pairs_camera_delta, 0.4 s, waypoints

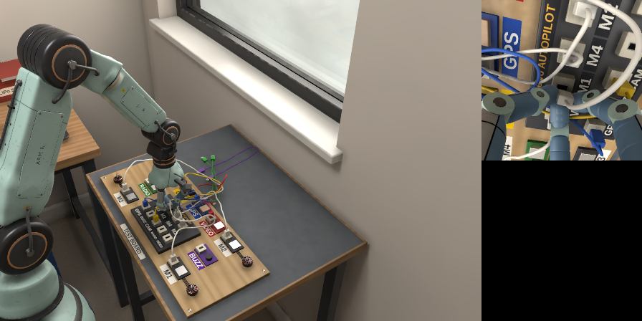R -203 124 1282, -1 80 60, -96 15 -22, 4, tips 0 -11 145, 4 12 144, -6 1 141. Base. Camera 934, 0 -79 -61

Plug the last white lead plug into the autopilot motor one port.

position x=+2 y=+0 z=-5 rotation rx=-0.4 ry=+0.1 rz=+0.0 grip=-4 thumb thumb_x=+0 thumb_y=+11 thumb_z=-5 index index_x=-8 index_y=-15 index_z=-7 middle middle_x=+5 middle_y=+0 middle_z=-2 | base forward=+1 left=+0 turn_left=+0.0
